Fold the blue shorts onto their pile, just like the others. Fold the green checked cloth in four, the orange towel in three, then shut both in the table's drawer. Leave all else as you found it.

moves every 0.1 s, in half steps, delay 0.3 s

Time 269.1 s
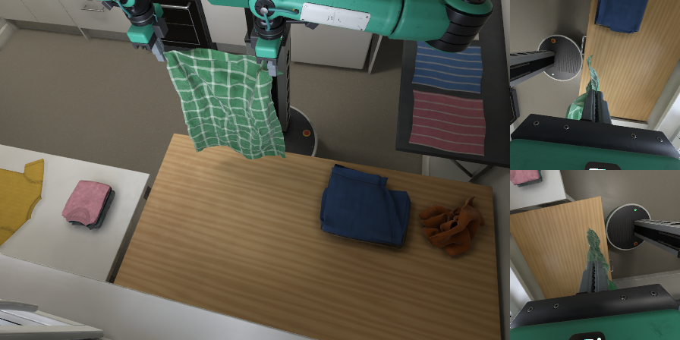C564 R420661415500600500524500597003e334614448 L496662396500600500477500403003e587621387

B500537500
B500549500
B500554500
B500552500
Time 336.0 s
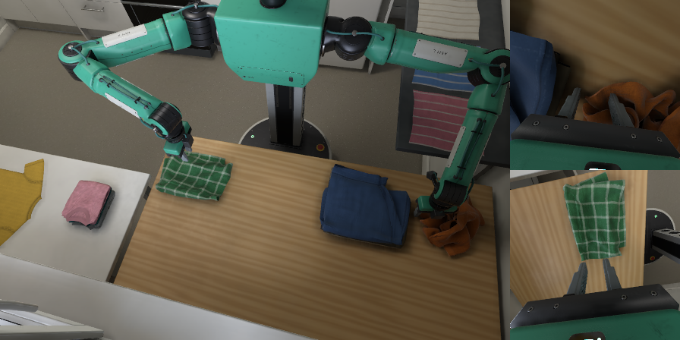C564 R418741382500600500523500597028e344680438 L628800343500600500600500494050e652693416

L495502504501500502492
L500502503501500502490
L497502502500500503492
L500502503500500500492
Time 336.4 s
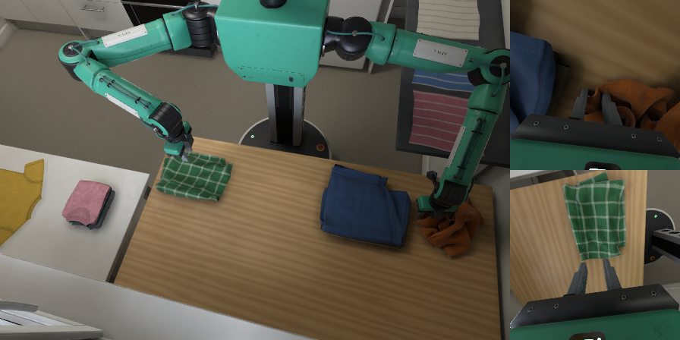C564 R418741382500600500523500597028e344680438 L628800343500600500600500494027e652693416

L500504503500500500491
hold
L498502501
hold
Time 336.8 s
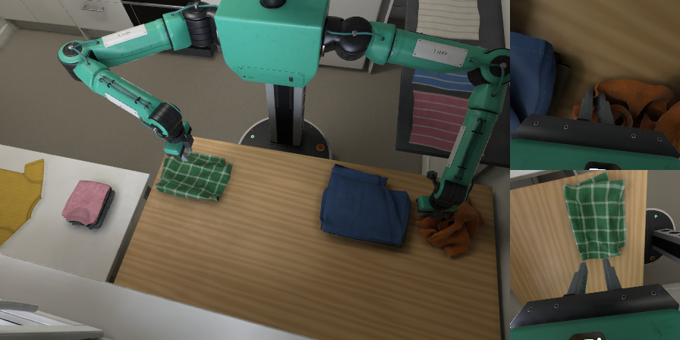C564 R418741382500600500523500597028e344680438 L628800343500600499600500494009e652693416

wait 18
L497504502
hold
L497502502
hold
hold
hold
hold
hold
hold
hold
hold
hold
hold
hold
hold
hold
L497504502
hold
L497502502
hold
hold
hold
hold
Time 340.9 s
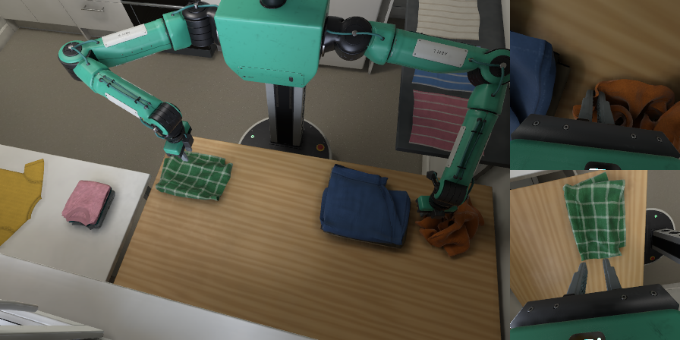C564 R418741382500600500523500597028e344680438 L628800343500600499600500494008e652693416

hold
hold
hold
hold
hold
L497504502
hold
hold
L497502502
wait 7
L501488502
L504476499
L508458497
L510444497
L515434497
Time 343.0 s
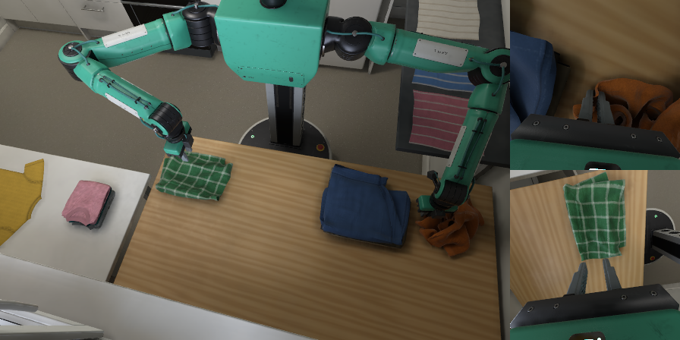C564 R418741382500600500523500597028e344680438 L628799343500600500600500494008e652693417

L518432494
L520432490501500502500
L523434488
L525432487
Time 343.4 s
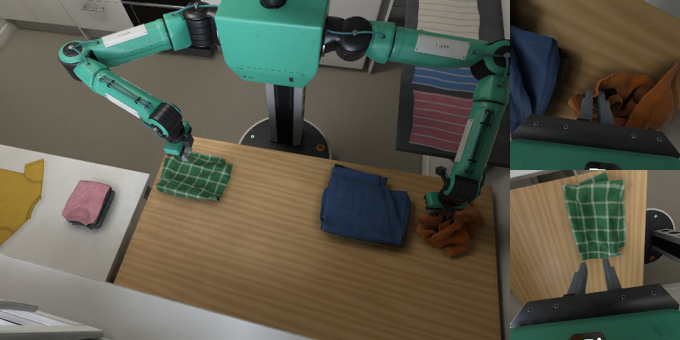C564 R418741382500600500523500597028e344680438 L631788341500600500600500494008e653690420

L527434486
L525434487
L523432488
L521432488
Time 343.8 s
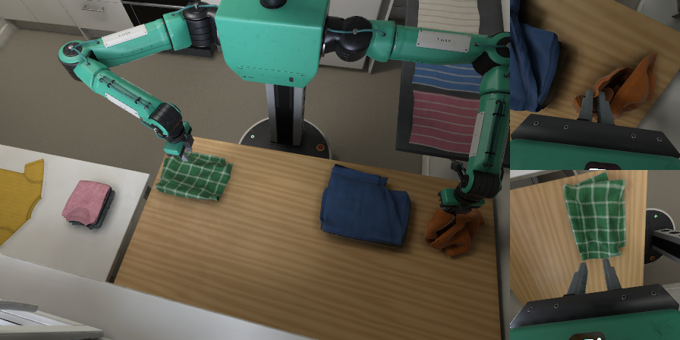C564 R418741382500600500523500597028e344680438 L636774338499600500600501494008e654687424

L516432488
L510430490
L507428493
L505426494
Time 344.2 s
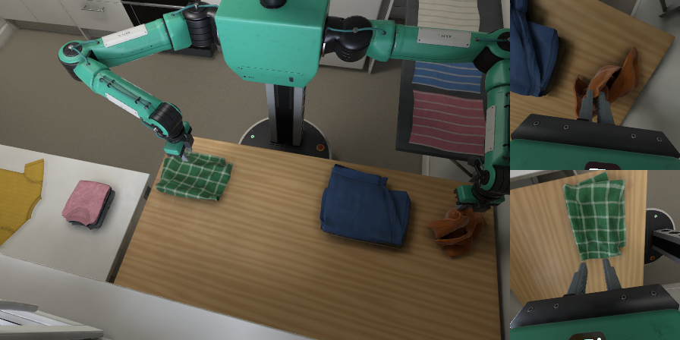C564 R418741382500600500523500597028e344680438 L641760335499600500600501494008e655686426

L505428496
L504428495
L502428496
L500434497
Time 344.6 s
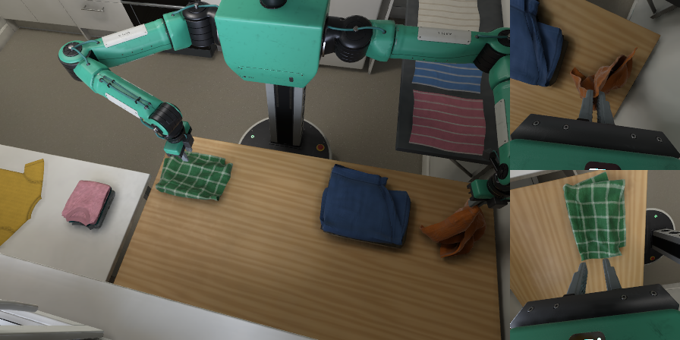C564 R418741382500600500523500597028e344680438 L643745333499600500600501494008e655685426

L500442497
L500456500
L498468501
L498484501
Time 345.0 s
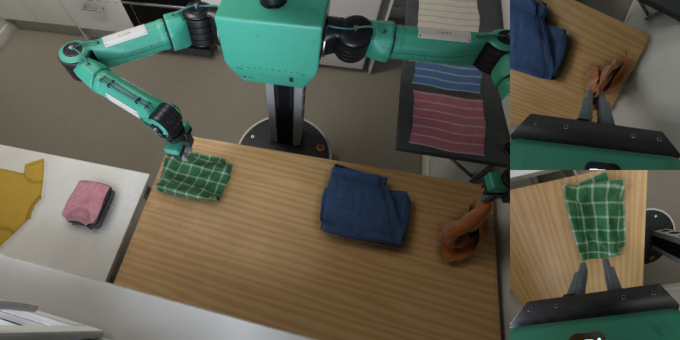C564 R418741382500600500523500597028e344680438 L644732332499600500600501494008e654685425

hold
hold
hold
L498496504
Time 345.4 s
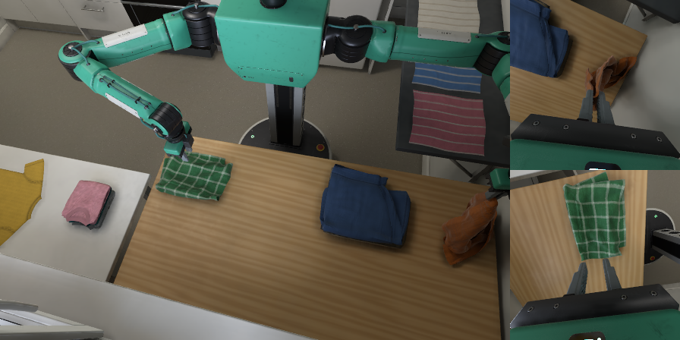C564 R418741382500600500523500597028e344680438 L644727332499600500600501494008e654686423

hold
hold
hold
hold
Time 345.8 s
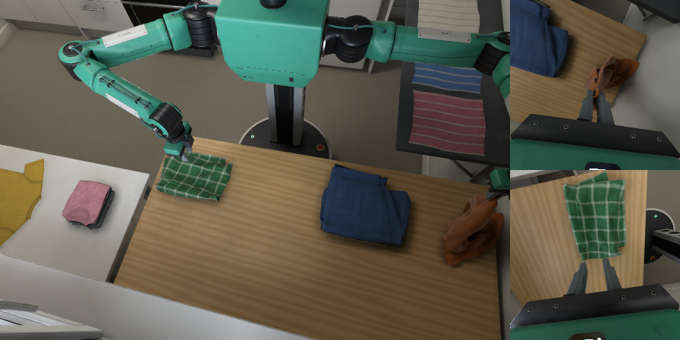C564 R418741382500600500523500597028e344680438 L644727332499600500600501494008e654686423

hold
hold
hold
hold
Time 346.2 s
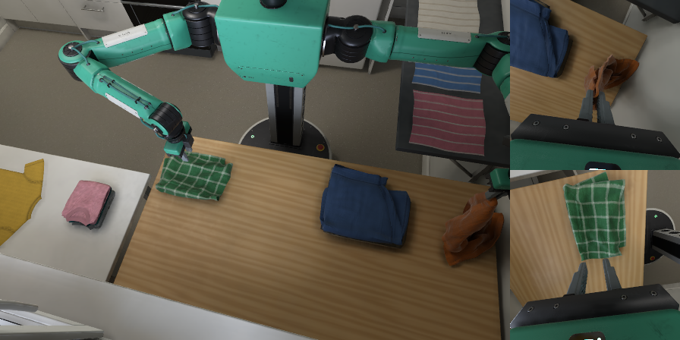C564 R418741382500600500523500597028e344680438 L644727332499600500600501494008e654686423

hold
hold
hold
hold
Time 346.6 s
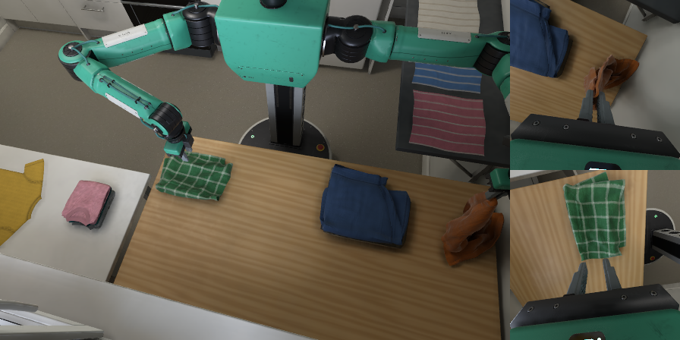C564 R418741382500600500523500597028e344680438 L644727332499600500600501494008e654686423

hold
R500498503
R500490503e502492496 L500488503e499494496
R500480503e500480497 L500478503e499482496
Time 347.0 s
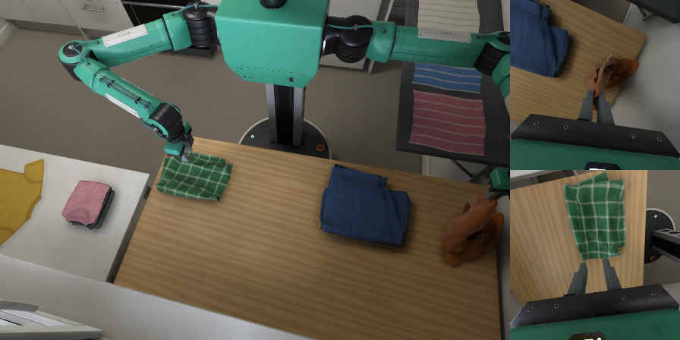C564 R418741382500600500523500597028e344680438 L644727332499600500600501494008e654686423

R497470502e500470497 L497466502e499472496
R497462502e500464497 L497458502e498466494
R497454502e500460497 L498452504e498462494
R500448503e500456497 L500448503e498460494
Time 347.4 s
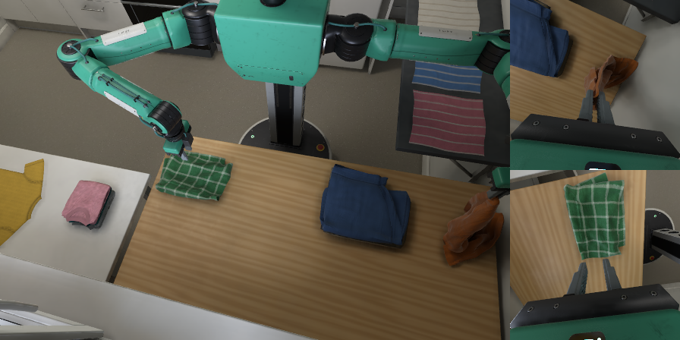C564 R418738382500600500523500597028e344678438 L644724332499600500600501494008e654684423

R500450503e500456497 L500448503e498460494
R500454503e502458496 L498452504e498460494
R500458503e500460497 L497456502e499460496
R497458502e500458497 L497456502e499458496
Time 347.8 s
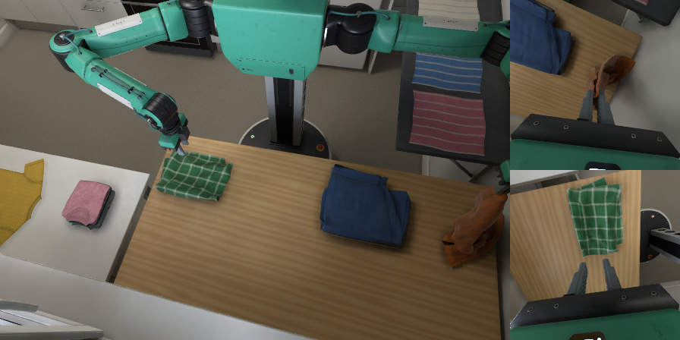C564 R418728382500600500523500597028e344670438 L644714332499600500600501494008e654676423

R497456502e500456497 L498454504e499456496
R498454504e500456497 L498452504e499456496
R500456503e502458496 L500454503e499456496
R500456503e502456496 L500454503e498456494
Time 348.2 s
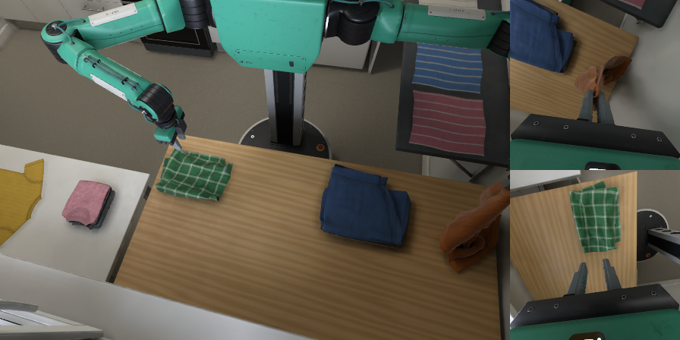C564 R418719382500600500523500597028e344661438 L644705332499600500600501494008e654667423

R498454501e502456496 L500452503e499456496
R498456504e500456497 L497454502e499456496
R498456504e500456497 L497454502e499454496
R498454504e502454496 L498452504e499454496
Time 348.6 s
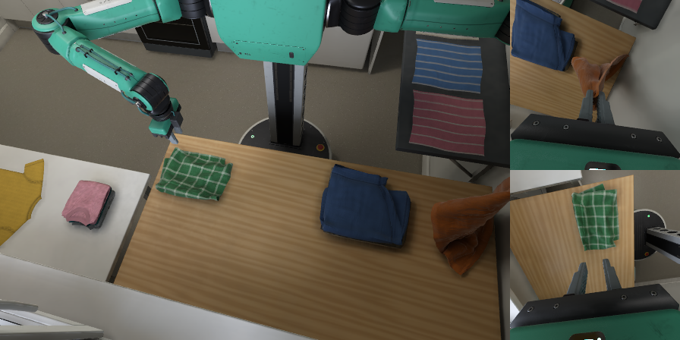C564 R418710382500600500523500597028e344652438 L644696332499600500600501494008e654658423

R498454501e502454496 L498450504e499454496
R500452503e502454496 L498448504e499454496
R498450504e500454497 L498448504e498454494
R498454504e500456497 L498452504e499454496
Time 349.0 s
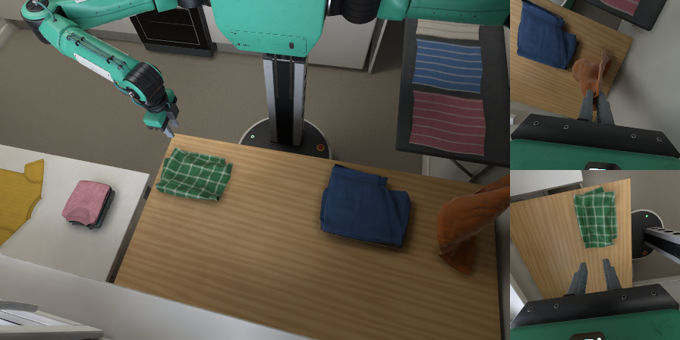C564 R418701382500600500523500597028e344642438 L644686332499600500600501494008e654648423

R498454504e502454496 L500452503e498454494
R498452504e502454496 L500450503e498454494
R498452501e502454496 L497450502e498454494
R498454501e502454496 L497452502e499454496
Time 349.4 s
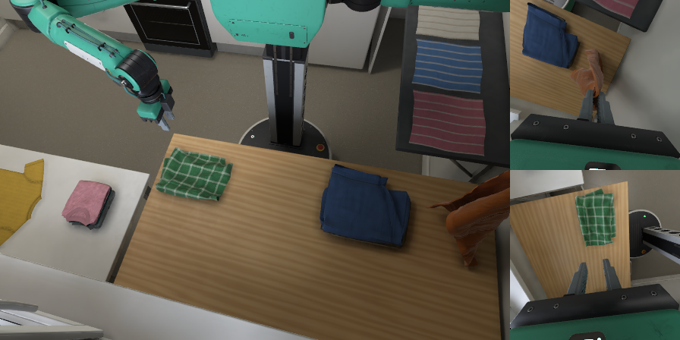C564 R418691382500600500523500597028e344632438 L644677332499600500600501494008e654639423

R498460504e502456496 L498456504e499454496
R498468504e500462497 L498464504e499458498
R498478504e502474496 L498476504e499472496
R498486504 L498486504e499486496
